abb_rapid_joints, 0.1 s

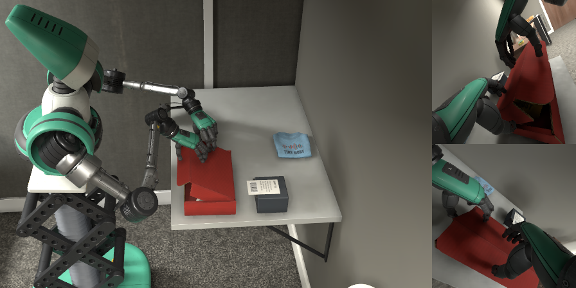R joints 51 17 -65 117 12 -106 71, 432 28 153, 6 -1 -100, 100 -6 6, 66, tips 15 6 124, 21 88 125, 4 87 125, -12 87 122, -28 90 109. L joints 28 51 -31 104 91 -49 -44, 494 140 112, 16 -31 -94, -44 83 -35, 66, tips 15 -7 125, 24 -87 125, 6 -88 126, -10 -40 66, -21 -39 60. Torso joints 273. Base. Camera 376 -1496 1381, 8 79 -61, 100 -10 0
T_ROB_R: MoveAbsJ [51.4,16.8,-64.8,117.0,11.8,-105.9,70.5], vmax, fine, tool0;
T_ROB_R: g_MoveTo 65.9;
T_ROB_R: Set_thumb [15.3,6.3,124.4];
T_ROB_R: Set_index [21.4,87.5,125.2];
T_ROB_R: Set_middle [3.6,86.9,125.4];
T_ROB_R: Set_ring [-12.3,87.4,121.7];
T_ROB_R: Set_little [-27.9,89.8,109.1];
T_ROB_L: MoveAbsJ [28.0,51.3,-31.3,104.2,91.4,-48.7,-44.1], vmax, fine, tool0;
T_ROB_L: g_MoveTo 65.8;
T_ROB_L: Set_thumb [15.1,-6.7,124.6];
T_ROB_L: Set_index [23.8,-87.4,125.3];
T_ROB_L: Set_middle [6.0,-87.6,125.7];
T_ROB_L: Set_ring [-9.9,-40.0,65.8];
T_ROB_L: Set_little [-21.0,-38.5,60.4];
Set_torso [272.9];
Set_base [0.0,0.0,0.0];

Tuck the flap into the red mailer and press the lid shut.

T_ROB_R: MoveAbsJ [50.7,17.6,-66.0,117.2,10.1,-104.6,71.1], vmax, fine, tool0;
T_ROB_R: g_MoveTo 66.4;
T_ROB_R: Set_thumb [15.3,5.6,124.4];
T_ROB_R: Set_index [21.4,87.7,125.2];
T_ROB_R: Set_middle [3.7,87.1,125.4];
T_ROB_R: Set_ring [-12.2,87.6,121.7];
T_ROB_R: Set_little [-27.8,89.8,109.1];
T_ROB_L: MoveAbsJ [28.1,51.3,-31.3,104.1,91.3,-48.8,-44.1], vmax, fine, tool0;
T_ROB_L: g_MoveTo 64.7;
T_ROB_L: Set_thumb [15.4,-6.8,124.5];
T_ROB_L: Set_index [24.5,-84.9,125.6];
T_ROB_L: Set_middle [6.0,-87.7,125.7];
T_ROB_L: Set_ring [-10.1,-40.9,65.0];
T_ROB_L: Set_little [-20.5,-38.5,61.0];
